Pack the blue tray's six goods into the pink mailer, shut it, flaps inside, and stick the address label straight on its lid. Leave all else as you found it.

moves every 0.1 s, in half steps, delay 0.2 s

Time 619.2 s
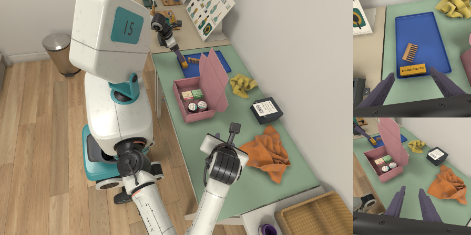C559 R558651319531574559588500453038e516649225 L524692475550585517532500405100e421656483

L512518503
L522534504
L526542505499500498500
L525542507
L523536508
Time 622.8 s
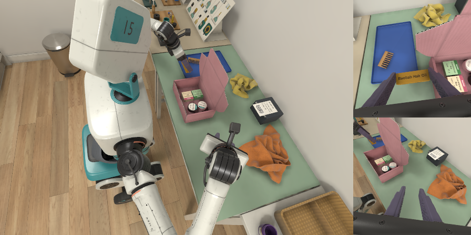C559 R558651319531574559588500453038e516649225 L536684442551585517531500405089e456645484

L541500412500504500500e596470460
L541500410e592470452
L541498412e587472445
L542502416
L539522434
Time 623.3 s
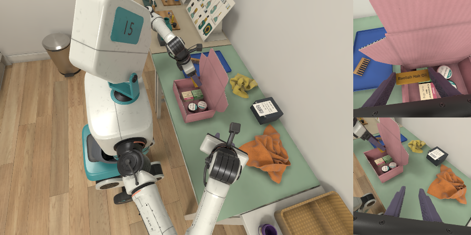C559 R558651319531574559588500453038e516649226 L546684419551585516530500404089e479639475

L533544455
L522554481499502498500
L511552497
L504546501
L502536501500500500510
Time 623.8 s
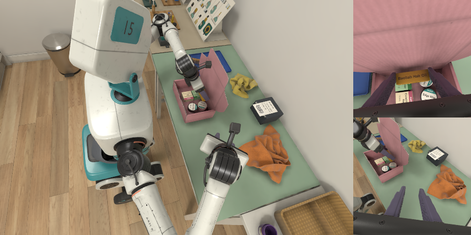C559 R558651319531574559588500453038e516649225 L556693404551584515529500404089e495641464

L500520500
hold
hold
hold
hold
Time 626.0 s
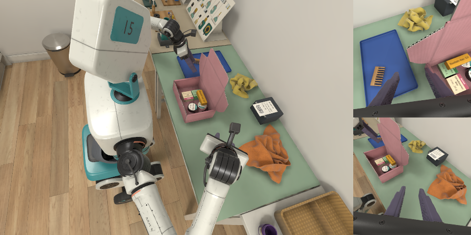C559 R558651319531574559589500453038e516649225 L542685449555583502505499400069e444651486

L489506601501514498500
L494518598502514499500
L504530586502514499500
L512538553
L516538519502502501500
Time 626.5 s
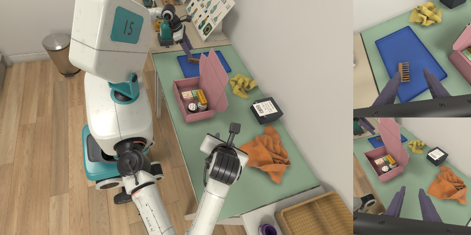C559 R558651319531574559588500453038e516649225 L540689480556583493488499401063e430655485

L512524503
hold
hold
hold
L511516497501500498500
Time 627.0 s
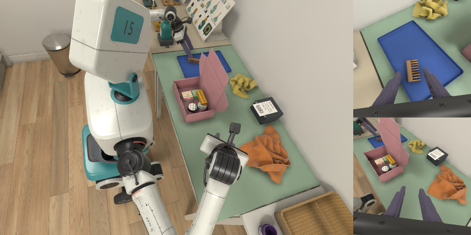C559 R558651319531574559588500453038e516649225 L542695485555583492486500401063e431655485

L522534494
L527542493
L528542495
L526538495
L519530497
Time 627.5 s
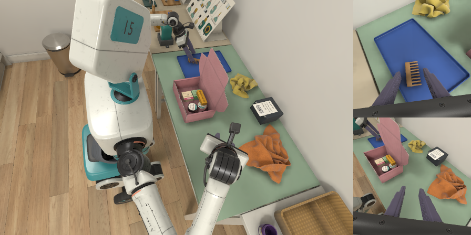C559 R558651319531574559588500453038e516649225 L547702483556583492486500401063e434656486

L511516499
hold
hold
L498500499498500499473
hold
L500500500500500500500
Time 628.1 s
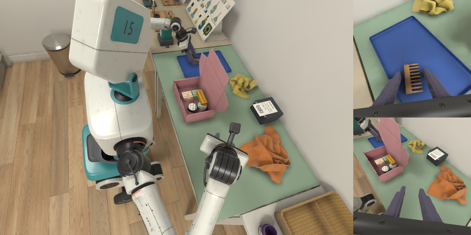C559 R558651319531574559588500453038e516649225 L551708483556582492486500401063e438657486

hold
hold
hold
L500496500
L498482499500500500490
L496464501
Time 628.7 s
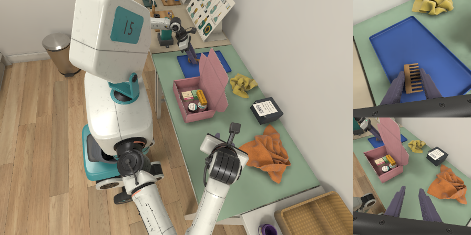C559 R558651319531574559588500453038e516649225 L550708483556582492486500401043e437657486

L482448504
L469440506
L461440506
L459444505
L466456503
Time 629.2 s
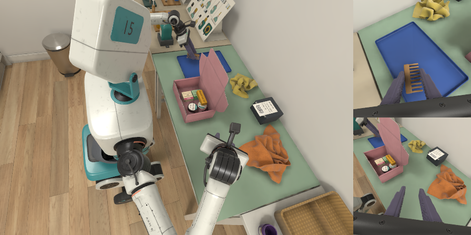C559 R558651319531574559588500453038e516649225 L547697483556582492486500401043e435656486

L479470502
L489486501
hold
hold
hold
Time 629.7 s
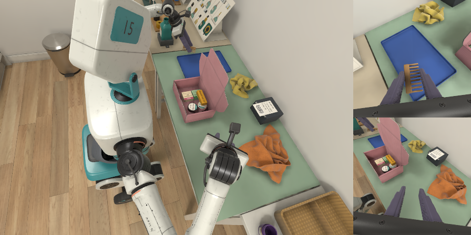C559 R558651319531574559588500453038e516649225 L539686484556582492486500401043e430655485

L499502475500498500500
L498502448500494500500
L498502423500490500500
L499502406500488500500
L499502398500486500500e520492501
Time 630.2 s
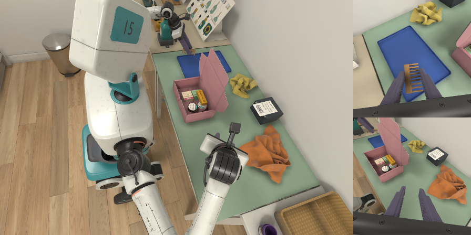C559 R558651319531574559588500453038e516649225 L538687474557582495491500400043e429655485

L501502397498486499500e535486501
L505502398498488501500
L506500400499488502500
L509500399499488502500
L511498397498486499500
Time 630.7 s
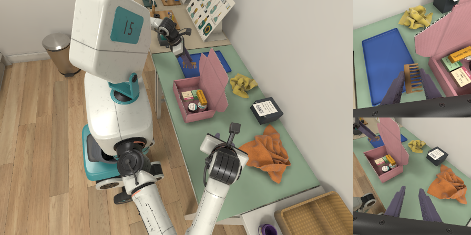C559 R558651319531574559588500453038e516649225 L539687448557582502502500400043e437652486

L511498397498486499500e612466479
L511498399500488500500e617460466
L511498399500488500500e621460450
L511500399498486499500e619460435
L511500397498486499500
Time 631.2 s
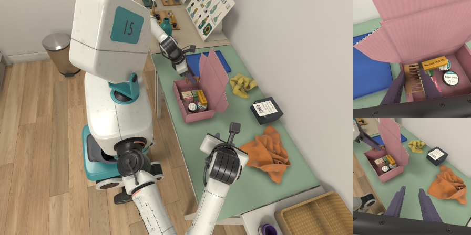C559 R558651319531574559588500453038e516649226 L542687420556582509515501401043e467644481

L510502401498488499500
L509518415498490499500
L508538434500492500500
L506552462500496500500
L501558488
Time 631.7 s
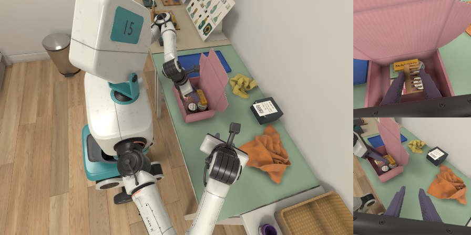C559 R558651319531574559588500453038e516649225 L545691392555582516528500404043e501636456

L498552499
L499540502500500500510
L500522500500498500509
L500506500
hold
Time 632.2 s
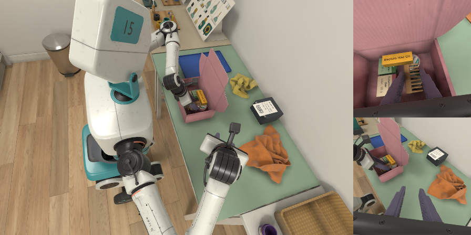C559 R558651319531574559588500453038e516649225 L545703391555582517529500404043e504642455

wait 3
L500500500
hold
hold
R504508522494486500500 L500476500e493478502
R511518544487472501500 L498450499
R515526560485462502500 L498428501500502500500
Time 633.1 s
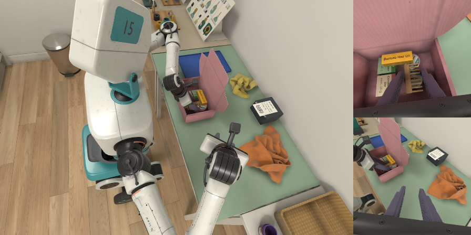C559 R558651319531574559589500455038e519649227 L545702391554582517529500404052e503640455

R517530567483456502500 L494416509499508502497
R518530569481454501500 L492428531501524504500
R518530569479454501500e573480582 L493448556503540505500
R518528569481454501500 L494466569503548505500
R518526565481456501500 L493476573502550507500
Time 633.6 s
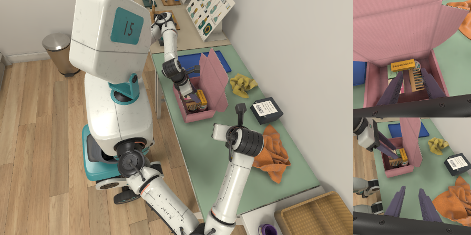C559 R562658335508583555599497489038e536646241 L544684394554583512520501402052e496634460

R514524554485464500500 L493480573504552507500
R510518540490474499500 L493478573505552505500
R507510521494486498500 L491476572505552505491
L491478572505552505489
L491480572503552505500
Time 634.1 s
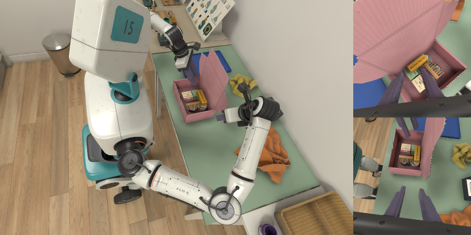C559 R566665351489591540596500527038e550642264 L542677414550586488472503404049e469643481

L488480574503554505500
L488480575505554505500
L490478576507552506500
L490478576506552508500
L488480574504550507500
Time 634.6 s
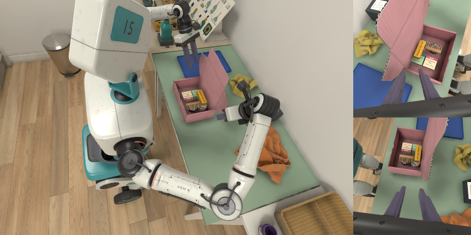C559 R567665352489591539596500529038e550642265 L539670435534589469428503430038e457648484

L490484561505542505500
L491488547505532504500
L498494524504518501500
L500498506e501490498
hold
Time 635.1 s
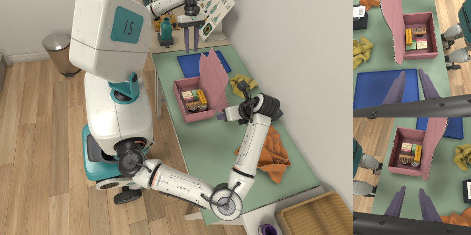C559 R567665352489591539596499529038e550642265 L535665453514591460406500466038e464647483

L500500500
B499500500
B490500499
B475500497
B462500495
